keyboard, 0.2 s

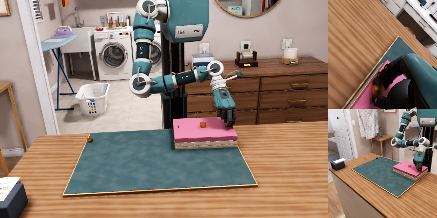R 241 533 1086, 2 100 0, 21 0 -98, 15, tips 16 29 125, 25 60 126, 6 59 125, -10 43 56, -22 42 51. Base. Camera 1495, -2 39 92, 100 4 0

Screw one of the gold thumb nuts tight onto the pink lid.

> a1 e6 x15
